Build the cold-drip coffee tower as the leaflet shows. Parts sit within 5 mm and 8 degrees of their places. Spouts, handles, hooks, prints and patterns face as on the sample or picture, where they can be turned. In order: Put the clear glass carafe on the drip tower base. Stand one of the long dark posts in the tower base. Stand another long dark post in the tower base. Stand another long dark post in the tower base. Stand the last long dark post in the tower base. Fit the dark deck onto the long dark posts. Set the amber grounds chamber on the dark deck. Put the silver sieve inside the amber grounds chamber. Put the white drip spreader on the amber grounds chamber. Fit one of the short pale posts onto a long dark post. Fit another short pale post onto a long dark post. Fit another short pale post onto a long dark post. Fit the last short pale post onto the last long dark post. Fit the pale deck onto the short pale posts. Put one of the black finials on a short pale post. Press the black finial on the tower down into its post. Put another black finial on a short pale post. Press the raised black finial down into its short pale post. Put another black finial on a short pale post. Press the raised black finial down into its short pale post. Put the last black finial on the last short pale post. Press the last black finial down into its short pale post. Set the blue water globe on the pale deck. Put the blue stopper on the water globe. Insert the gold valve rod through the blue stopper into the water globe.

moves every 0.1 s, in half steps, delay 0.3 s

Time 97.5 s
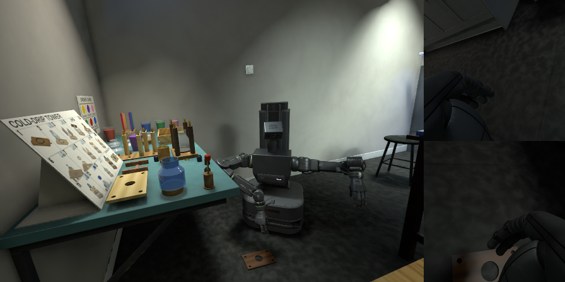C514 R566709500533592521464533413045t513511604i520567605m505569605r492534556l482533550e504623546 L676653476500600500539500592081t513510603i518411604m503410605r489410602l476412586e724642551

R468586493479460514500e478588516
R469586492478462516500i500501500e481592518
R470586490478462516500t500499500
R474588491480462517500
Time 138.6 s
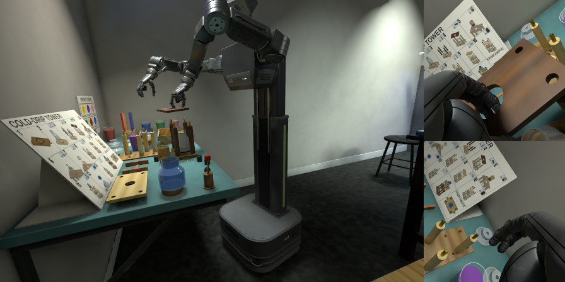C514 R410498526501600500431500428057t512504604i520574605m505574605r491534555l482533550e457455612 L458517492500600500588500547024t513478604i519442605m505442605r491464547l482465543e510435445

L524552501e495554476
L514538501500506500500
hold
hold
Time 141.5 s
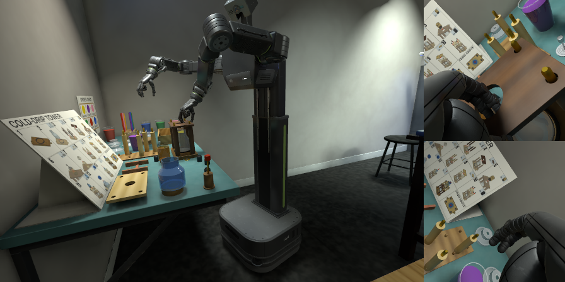C514 R410498526501600500431500428057t512504604i520574605m505574605r491534555l482533550e457455612 L465536493499600500596501527024t513478604i519442605m505442605r491464547l482465543e509452438

L503500500t500501500i500499500m500499500
Lt500501500
Lt500501500i500498500m500498500
Lt500502500i500498500m500498500
Lt500506500i500494500m500494500r500501501l500500501
Lt500512500i500489500m500489500r500502503
Lt500515500i500485500m500485500r500501505l500502504
Lt500516500i500484500m500484500r500501503l501503504
Li500490500r500500502l501501504
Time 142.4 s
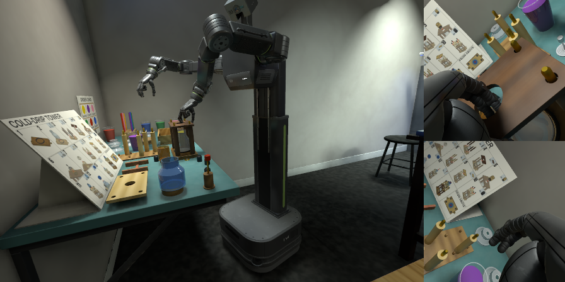C514 R410498526501600500431500428057t512504604i520574605m505574605r491534555l482533550e457455612 L465536493499600500596501527034t513484605i520437605m506437605r491465548l482465543e509452438

Li500495500r500500502l501500503
hold
Lr500500502
L503496500r500500502l500500501
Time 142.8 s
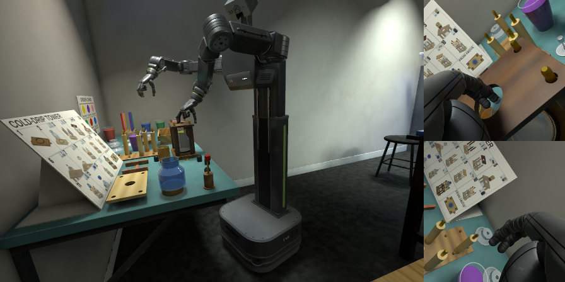C514 R410498526501600500431500428057t512504604i520574605m505574605r491534555l482533550e457455612 L465536493499600500596501527070t513502605i520420605m506419605r491466552l482467548e509452438

L501480498
L501458496
L491432486500502500500r500500501
L481418476500506500500
L476428469500520500500e537464460
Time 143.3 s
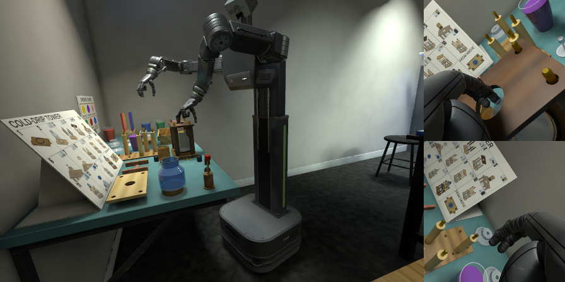C514 R410498526501600500431500428057t512504604i520574605m505574605r491534555l482533550e457455612 L465534493499600500596501527070t513502605i520419605m506419605r491466555l482467550e509451438

L475452466500534500500e540484453
L474476465500544500500
L472490464502550501500
L470498460502550501500
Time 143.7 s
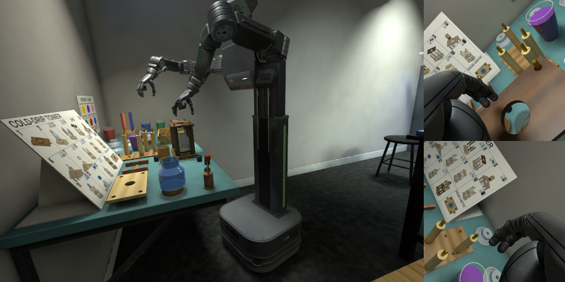C514 R410498527501600500431500428057t512504604i520574605m505574605r491534555l482533550e457455612 L462523489499600500598501521070t513502605i520419605m506419605r492466555l482467550e513444434

L465506456502550501500
L463512452500550500500
L463516452500552500500
L463518450499550502500e506496495
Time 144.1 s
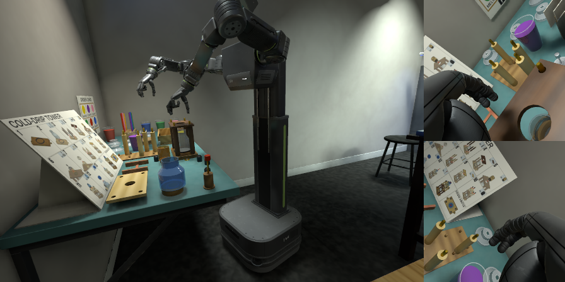C514 R410498526501600500431500428057t512504604i520574605m505574605r491534555l482533550e457455612 L457522483500600500600500495070t513502605i520419605m506419605r492466555l482467550e519444427

L460518450500550503500e503514492
L460518450500550503500e501544486
L462522454500550503500e504574478
L466526459500552503500e504598478
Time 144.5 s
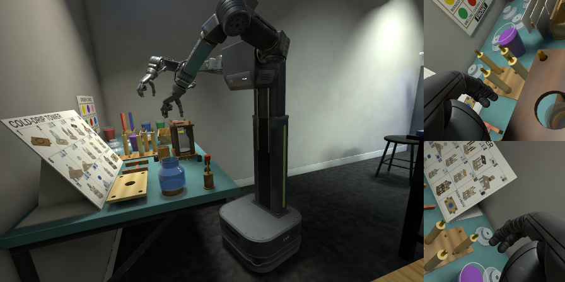C514 R410498526501600500431500428057t512504604i520574605m505574605r491534555l482533550e457455612 L451525476501600500594499467070t513502605i520419605m506419605r492466555l482467550e521443425

L470532463500552503500e501606486
L474540465502550501500
L475552466502544501500
L477576468502530501500
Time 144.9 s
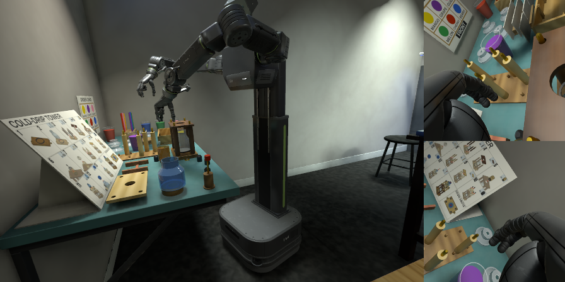C514 R410498526501600500431500428057t512504604i520574605m505574605r491534555l482533550e457455612 L445529469501600500582499442070t513502605i520419605m506419605r492466555l482467550e522452422

L482596471
L490594480
L496578489e490554527
L501548496
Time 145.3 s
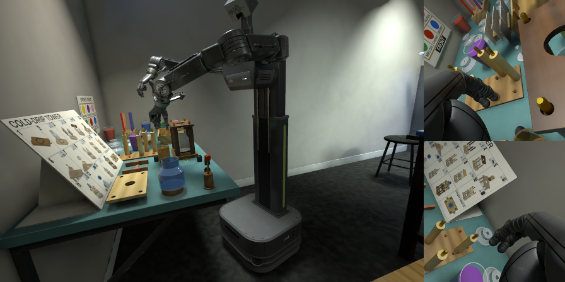C514 R410498526501600500431500428057t512504604i520574605m505574605r491534555l482533550e457455612 L440538463501600501567500426070t513502605i520419605m506419605r492466555l482467550e521468422

hold
L503508500
hold
hold
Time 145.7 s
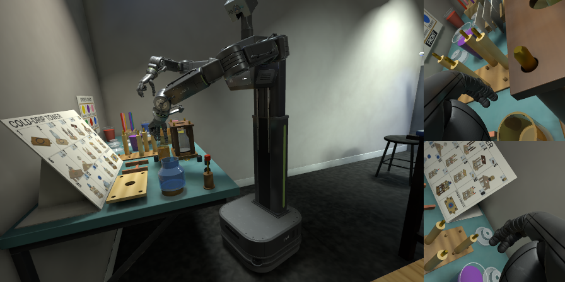C514 R410498526501600500431500428057t512504604i520574605m505574605r491534555l482533550e457455612 L438550461501600501566500425070t513502605i520419605m506419605r492466555l482467550e519479426

hold
L504510501499502502500
L506522499
L506534499
L504540498
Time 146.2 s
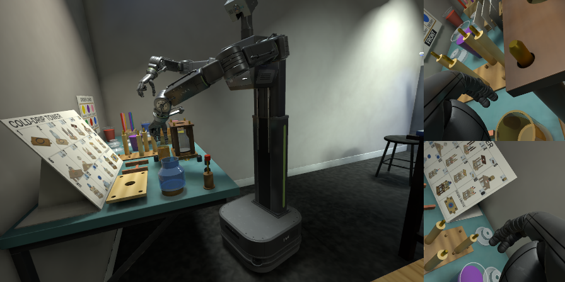C514 R410498526501600500431500428057t512504604i520574605m505574605r491534555l482533550e457455612 L438551461500600500566500425070t513502605i520419605m506419605r492466555l482467550e519479427

L503540500
L503534500
L504522501
L503510500
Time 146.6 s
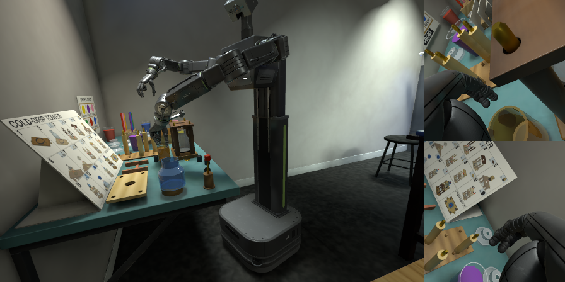C514 R410498526501600500431500428057t512504604i520574605m505574605r491534555l482533550e457455612 L439556461500600500565500424070t513502605i520419605m506419605r492466555l482467550e519484429

hold
hold
hold
Lt500498500i500502500m500503500
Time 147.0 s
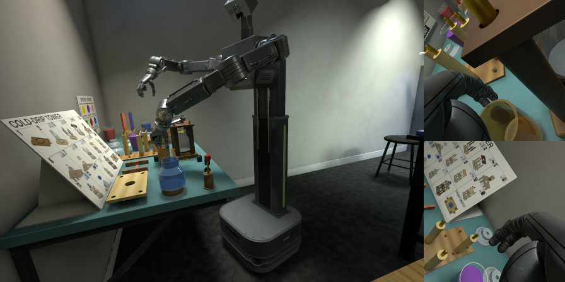C514 R410498526501600500431500428057t512504604i520574605m505574605r491534555l482533550e457455612 L439560461500600500565500424070t513502605i520419605m506419605r492466555l482467550e519486430

Lt500496500i500505500m500505500
Lt500496500m500505500
Lt500496500i500504500m500505500
Lt500496500i500505500m500505500
Lm500505500
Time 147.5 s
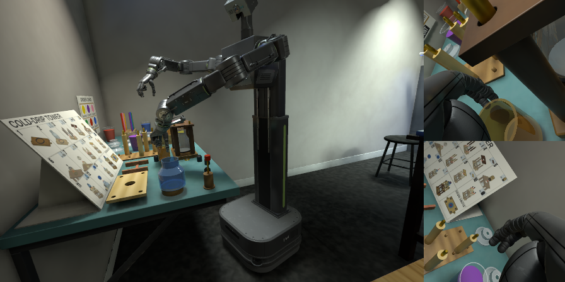C514 R410498526501600500431500428057t512504604i520574605m505574605r491534555l482533550e457455612 L439560461500600500565500424064t513499605i520423605m506423605r492466555l482467550e519486430

Lt499496500i500505500m500505500
Lt499496500i500505500m500505500
Li500505500m500505500
Lt500501500i501500500m499500500
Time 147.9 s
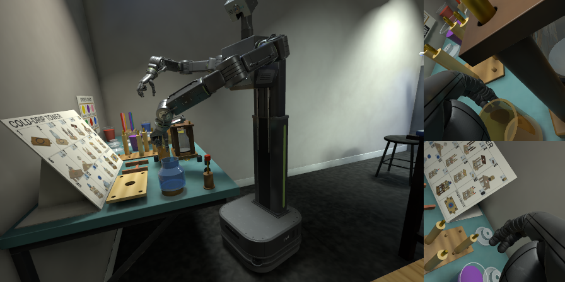C514 R410498526501600500431500428057t512504604i520574605m505574605r491534555l482533550e457455612 L439560461500600500565500424055t513495605i520428605m505428605r492466555l482467550e519486430

Lt501495500i500501500m500501500
Lt501490500i500503500m500503500r500500498l500500498
L503496500t501486499i499505499m500505499
L503482500i499506500m500506499r500500498l501500498
L503462500i499507499m500507498r500500498l501499498
L503430500i499508500m500508499r500500498e500450477
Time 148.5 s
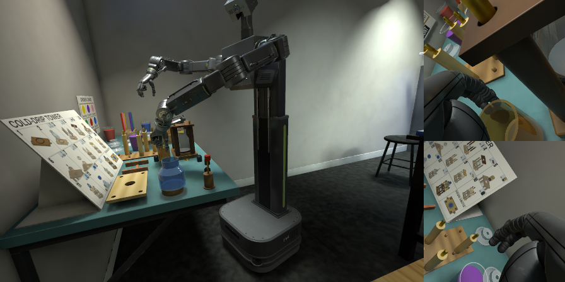C514 R410498526501600500431500428057t512504604i520574605m505574605r491534555l482533550e457455612 L439560461500600500565500424051t513494605i520430605m505430605r492466555l482467549e519486430

L503402500m500507499r500500498l500500498
L504380501t500487499r500500498l500500498
L504368501
L506362505i500506499r500500498l500500498
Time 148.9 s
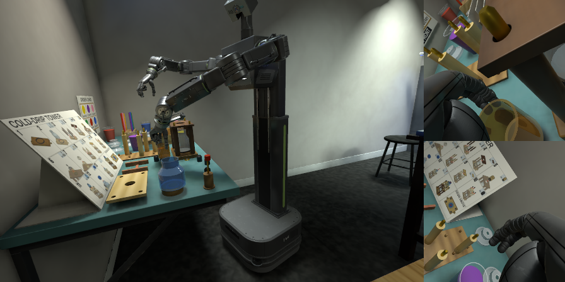C514 R410498526501600500431500428057t512504604i520574605m505574605r491534555l482533550e457455612 L439555461500600500565500424050t513493604i520431605m505431605r492466552l483466547e519483428

L510362510e510416480
L520366527r500499498l500499498
L532376547
L547394568
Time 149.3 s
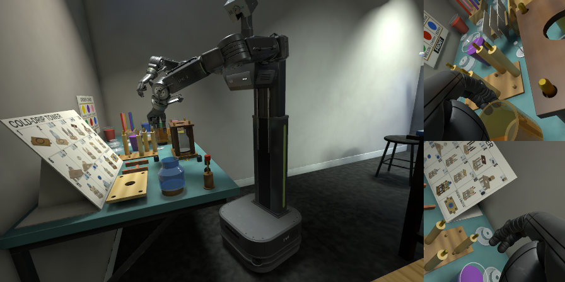C514 R410498526501600500431500428057t512504604i520574605m505574605r491534555l482533550e457455612 L439533462499600500566500424050t512494604i520431605m505431605r492466550l482466544e521466422

L556412585e510422500
L566434599r500499499e507422508
L569454604501500498500
L564494595
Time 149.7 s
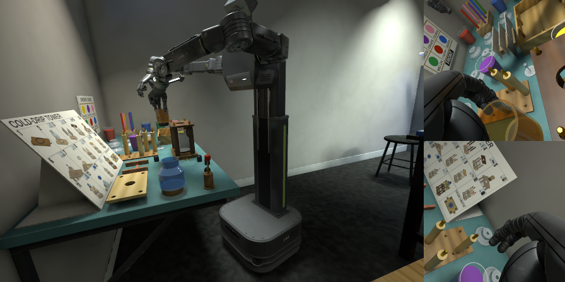C514 R410498526501600500431500428057t512504604i520574605m505574605r491534555l482533550e457455612 L442515468499600500566500424050t512493604i520431605m505431605r492465548l482465543e523456420

L553530580
L536552549
L521552526
L510536510
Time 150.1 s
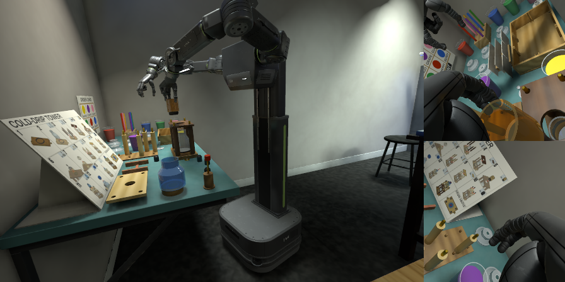C514 R410498527501600500431500428057t512504604i520574605m505574605r491534555l482533550e457455612 L452507483499600499566500425050t512493604i520431605m505431605r492464547l482465543e524444422

hold
hold
hold
hold
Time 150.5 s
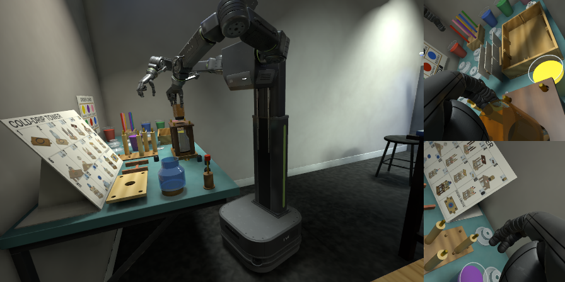C514 R409498526501600500431500428057t512504604i520574605m505574605r491534555l482533550e457455612 L456515490500600500566500425050t512493604i520431605m505431605r492464547l482465543e522445424

hold
L503506500499500502500
L502514501
L503522502
L502526501499500502500e488510509
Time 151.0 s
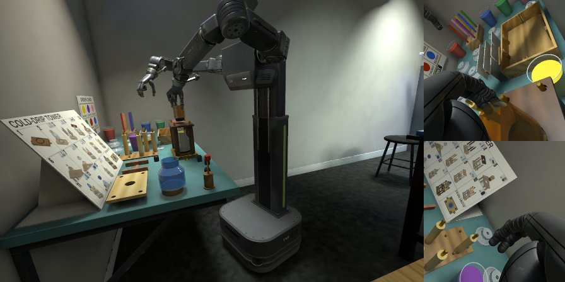C514 R410498526501600500431500428057t512504604i520574605m505574605r491534555l482533550e457455612 L456516490500600500566500425050t512493604i520431605m505431605r492464547l482465543e521445424

L503528500e492506507
L503526500e490512507
L503520500e496508502
hold
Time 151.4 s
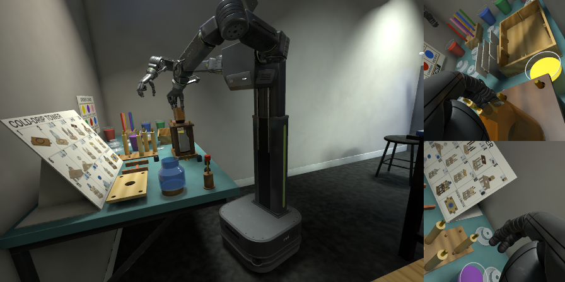C514 R410498526501600500431500428057t512504604i520574605m505574605r491534555l482533550e457455612 L456519490499600499566500424050t512493604i520431605m505431605r492464547l482465543e520446425

hold
Lt502487500i498506500
hold
hold
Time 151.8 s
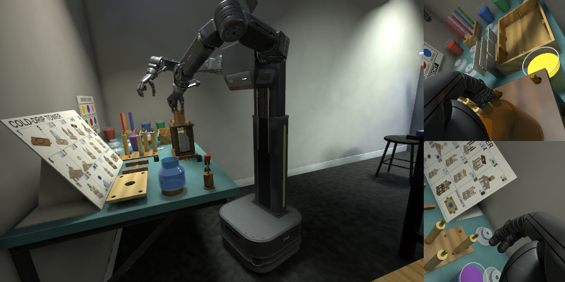C514 R410498526501600500431500428057t512504604i520574605m505574605r491534555l482533550e457455612 L456523490499600499566500424050t512493604i520431605m505431605r492464547l482465543e519447425

Rt500507501i500495500m501494501 Lt500493500i500503500m500503500
Rt500513501i500489500m501489501 Lt499500500i501500500m501500500
Rt500513500i500489500m500488500 Lt499501500i501499500m500499500
Rt500510500m500494500 Lt499502500i500498500m500498500
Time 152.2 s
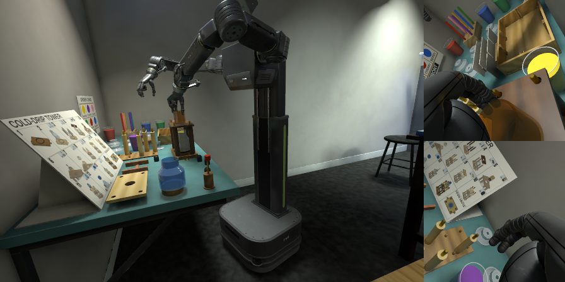C514 R410498526501600500431500428057t512504604i520574605m505574605r491534555l482533550e457455612 L456523490499600499566500425050t513493605i519431605m505431605r492464547l482465543e519447426

Rt500503500i500495500m500495500 Lt500502500i500498500m500498500
Ri500498500m500498500 Lt500503500i500497500m500497500
Rt501508498i500494499m500494498r500500499l501500499 Lt500505500i500493500m500493500r500500501l500500502
Rt500501500i500499500m500499500r500499500l501500500 Lt500503500r500502505l500501503
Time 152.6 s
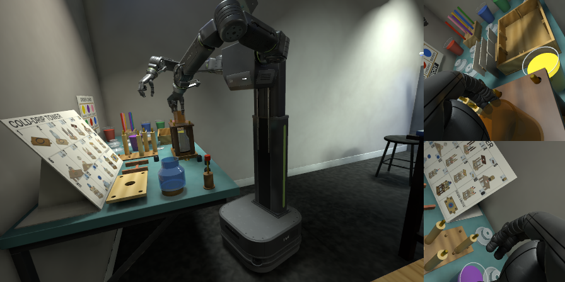C514 R410498526501600500431500428033t512517605i520563606m505562605r491534555l482533550e457455612 L456523490499600499566500425053t513495605i520430605m505430605r492464547l482465543e519447426

Lm500495500l500502505
Rr500500501 Lr500501503
R504508498t500499500 L504490498500498500500r500500502l500500503
R507522498500498500500 L504472498500494500500r500500502l500500501
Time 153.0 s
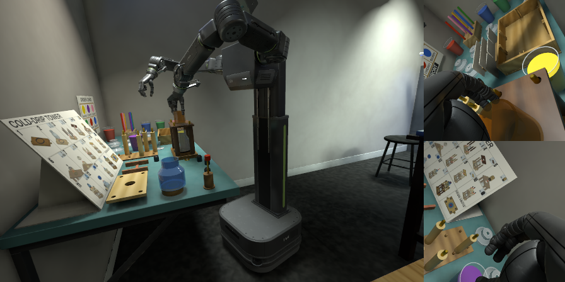C514 R410498526501600500431500428024t513522604i520558605m505558605r491534555l482533549e457455612 L456523490499600499566500425064t513500605i520423606m505424605r492465549l482466544e519447426

R512548497500496500500 L510454483500486500500l501500501
R518576496 L521440458500476500500r500500502l501500501
R524600495500494500500 L535448426500470500500r500500502
R526618495500492503500 L548470399500468500500l500500501e580464447
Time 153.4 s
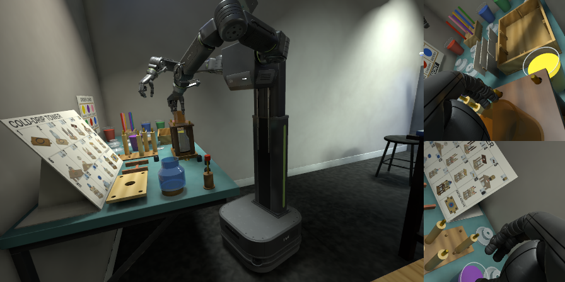C514 R410499526501600500431501428028t513519605i520559606m505560606r491534556l482533550e457455612 L456522490499600499566500425065t513500605i520422606m505422605r492466553l482467548e520446425

R528626493499492502500 L556494379500468500500e590480440
R525632494499490502500 L559510372501468498500e602508431
R524634495500492500500 L560516370501468498500e607530430
R520634497500494500500 L560520367501468498500
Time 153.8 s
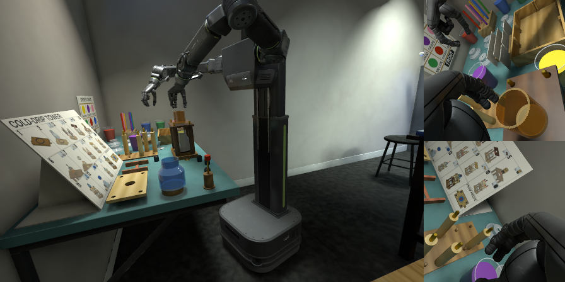C514 R412514526501600500433500426028t513519605i520559606m505560606r491534556l482533550e457459612 L460514481499600499576500436065t513500605i520422605m505422605r492466555l482467549e528439420

R517630498 L560520367500470500500e616550442
R514624498 L561522368500470500500
R508608499 L561520368500470500500e619552462
R506584499 L561520368500470497500e613548472
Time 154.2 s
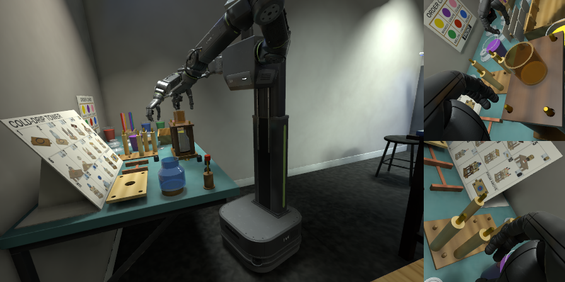C514 R415535525500600500436500423028t513519605i520559606m505560606r491534556l482533550e455465609 L469515460499600500587501450065t513500605i520422605m505422605r492466555l482467550e545441409

R504556501 L560520367500468497500
L560520367498468499500
L560520367498468499500
L558522369498470499500
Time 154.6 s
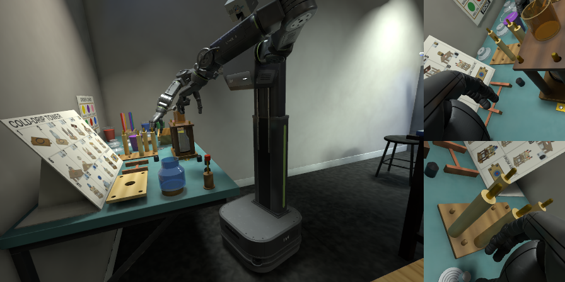C514 R417553524501600500437500422028t513519605i520559606m505560606r491534556l482533550e453473604 L478519438499600500594501465065t513500605i520422605m505422605r492466555l482467550e564449402

R502500501 L556534379498468499500
L547556398500468500500
L535568426500470500500
L520566457498476499500
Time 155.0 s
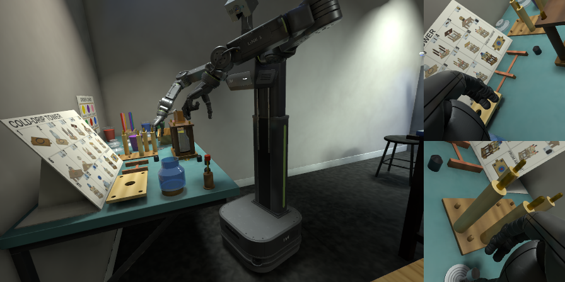C514 R417557524500600500437500422028t513519605i520559606m505560606r491534556l482533550e453474603 L487522417500600500598500482065t513500605i520422605m505422605r492466555l482467550e580455401

L510550480498484499500
L504528495
hold
hold
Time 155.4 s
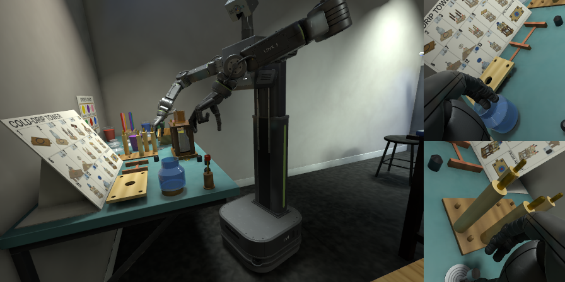C514 R417557524500600500437500422028t513519605i520559606m505560606r491534556l482533550e453475603 L493532403500600501600500499065t513500605i520422605m505422605r492466555l482467550e585459401

L503500502
hold
L502500501
hold
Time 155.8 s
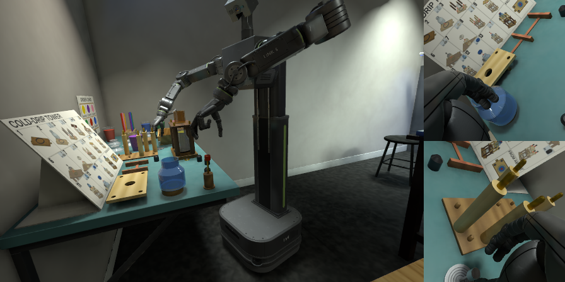C514 R417557524500600500437500422028t513519605i520559606m505560606r491534556l482533550e453475603 L494536402500600500600500502065t513500605i520422605m505422605r492466555l482467550e585460401

hold
R500500503
hold
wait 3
Rt500499500i500501500m500499499
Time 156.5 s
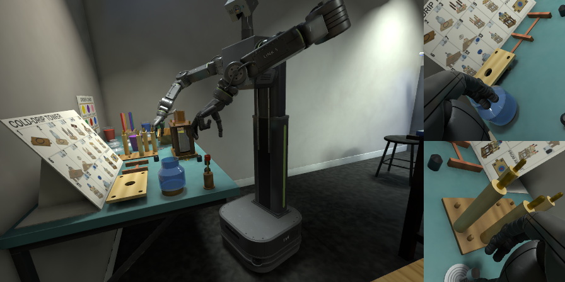C514 R417557524500600500437500422028t513519605i520559606m505560606r491534556l482533550e453475603 L494536402500600500600500502065t513500605i520422605m505422605r492466555l482467550e584460401

Rt500493501i499509501m499492495
Rt500482501i497519501m499481481
Rt500475499i495524499m500478466
Rt501479499i497519498m499486467
Rt500485498i497511498m500496478
Ri497505498m501500490
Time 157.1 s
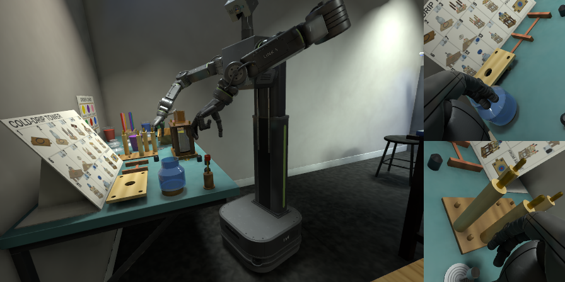C514 R417557525500600500437500422038t512509606i518573607m506545594r491534556l482533550e453475603 L494536402500600500600500502065t513500605i520422605m505422605r492466555l482467550e584460401

Ri497502499m501500495
hold
hold
hold
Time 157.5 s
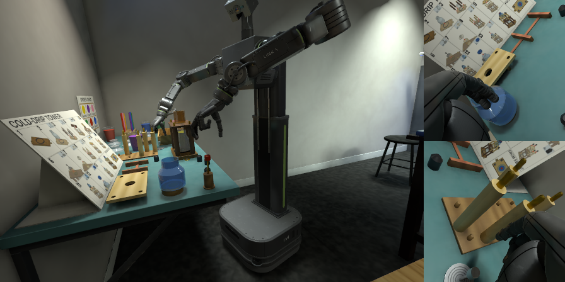C514 R417557525500600500437500422059t513490603i514587605m505537564r491534556l482533550e453475603 L494536402500600500600500502065t513500605i520422605m505422605r492466555l482467550e584460401

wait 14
R500512500t500506501i500498500
R500528500t500512501i500493501e495510486
R500538500t500516501i500488501e495514484
R502536501t500513501i500490500e495514484
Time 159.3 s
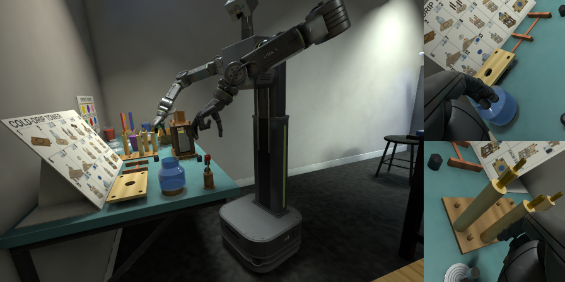C514 R417557525500600500437500422060t512490603i513588604m505536563r491534556l482533550e453475603 L494536402500600500600500502065t513500605i520422605m505422605r492466555l482467550e584460401

R502526501t500513500
Rt500513500i500493499
Rt500512500i500490500
Rt500503500i500489500
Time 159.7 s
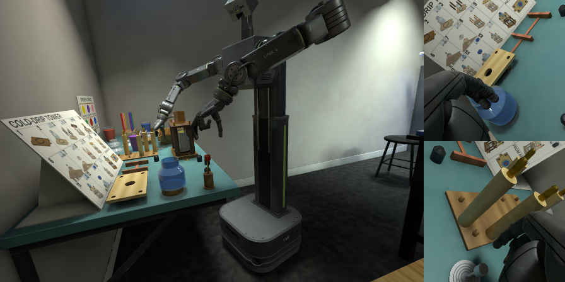C514 R417563524500600500437500423037t512506605i513574606m505536563r491534556l482533550e453476601 L494536402500600500600500502065t513500605i520422605m505422605r492466555l482467550e584460401

Rt500502500i500493500
Rt500502500i500494500
Rt500505499i500494499
Rt500501500i500497500
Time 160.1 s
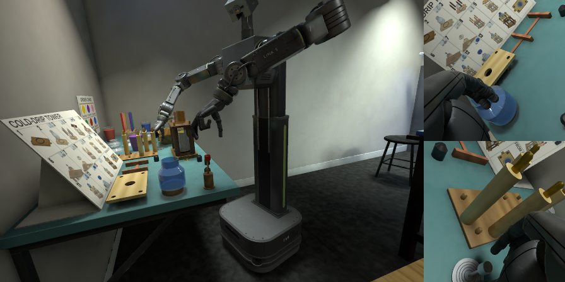C514 R417564524500600500437500422021t512517605i513564606m505536563r491534556l482533550e452477601 L494536402500600500600500502065t513500605i520422605m505422605r492466555l482467550e584460401

Rt500504500i500494500
Rt500504500i500496500
Ri500494500
Rt500505500i500494500
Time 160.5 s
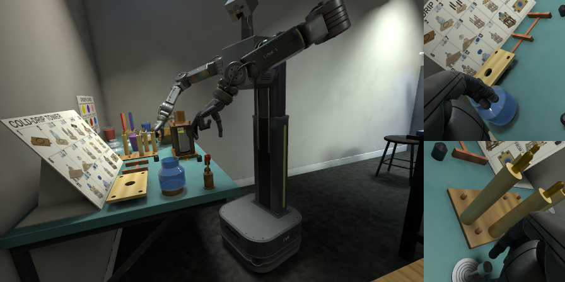C514 R417564524500600500437500422015t513520604i513559605m505536562r491534556l482533550e452477601 L494536402500600500600500502065t513500605i520422605m505422605r492466555l482467550e584460401

Rt500504500
Rt500504500i501494500
Rt500504500i501494500
Rt500501499i501496499
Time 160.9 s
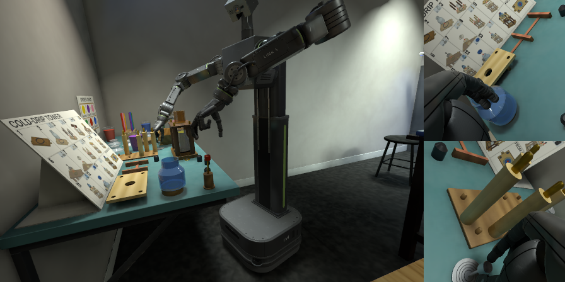C514 R417564524500600500437500422006t513525605i513551606m505536562r491534556l482533550e452477601 L494536402500600500600500502065t513500605i520422605m505422605r492466555l482467550e584460401

Rt500506498i501494497m500500498r500500498l500500499
R502496501m500500497l500500498
R502482501500498500500t501509498i501494498r500500497
R502460501m500500497l500500498
